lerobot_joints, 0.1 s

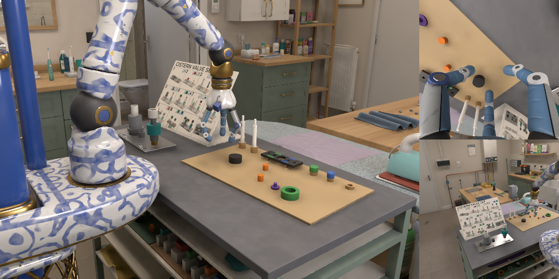R joints -7 15 -9 119 4 46 -112, 442 -6 124, 1 1 -100, -28 96 1, 59, tips 0 -38 147, 33 19 146, -32 19 147. Torso joints 585. Base. Camera -250 -947 503, 54 78 -32, 82 -57 0
{"j1.pos": -6.8, "j2.pos": 14.7, "j3.pos": -9.1, "j4.pos": 119.1, "j5.pos": 4.2, "j6.pos": 45.8, "j7.pos": -111.5, "grip.pos": 42, "thumb_x.pos": 0.0, "thumb_y.pos": -37.6, "thumb_z.pos": 146.5, "index_x.pos": 32.6, "index_y.pos": 18.8, "index_z.pos": 146.4, "middle_x.pos": -32.5, "middle_y.pos": 19.0, "middle_z.pos": 146.5, "t1.pos": 584.9, "forward.pos": 0.0, "left.pos": 0.0, "turn_left.pos": 0.0}

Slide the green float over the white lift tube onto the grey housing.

{"j1.pos": -1.7, "j2.pos": 19.0, "j3.pos": -13.9, "j4.pos": 115.8, "j5.pos": 6.4, "j6.pos": 45.0, "j7.pos": -119.5, "grip.pos": 42, "thumb_x.pos": 0.0, "thumb_y.pos": -37.6, "thumb_z.pos": 146.9, "index_x.pos": 32.2, "index_y.pos": 18.4, "index_z.pos": 146.5, "middle_x.pos": -32.5, "middle_y.pos": 18.5, "middle_z.pos": 146.5, "t1.pos": 584.6, "forward.pos": 0.0, "left.pos": 0.0, "turn_left.pos": 0.0}
